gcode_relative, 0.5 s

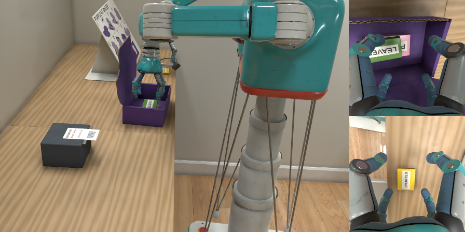R 419 -387 871, -6 25 -97, 81 -55 -19, 86, tips 0 -50 123, 50 0 123, 0 49 124, -49 0 123. L 416 26 881, -1 25 -97, -72 67 18, 92, tips 0 53 123, 54 0 124, 0 -53 123, -53 0 123. Base. Camera 209 1267 1433, 8 -89 -45, -99 -12 6

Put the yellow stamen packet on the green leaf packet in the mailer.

T1 G91 G1 X0.0 Y1.2 Z-11.8 A0.1 B0.1 C-0.7 S85.8
T2 G91 G1 X-2.2 Y31.1 Z40.5 A-9.3 B-0.9 C40.2 S92.0
